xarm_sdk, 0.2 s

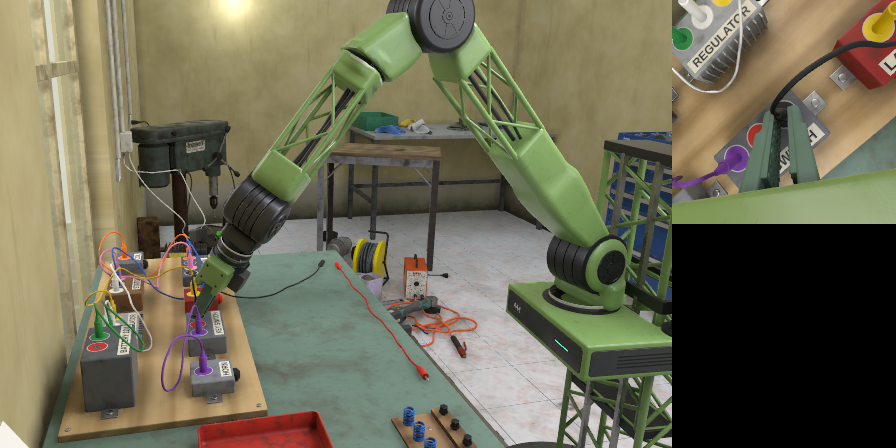R 939 142 902, 46 -21 -86, -42 -91 0, 10. Base. Camera 882 1216 1374, -18 -95 -27, -98 18 2
arm.set_servo_cartesian([938.9, 141.8, 901.5, -179.8, -30.2, -25.1])
arm.set_gripper_position(81)
base.move(0.0, 0.0, 0.0)

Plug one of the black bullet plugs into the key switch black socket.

arm.set_servo_cartesian([938.1, 141.3, 903.5, -179.8, -30.3, -25.1])
arm.set_gripper_position(168)
base.move(0.0, 0.1, 0.0)
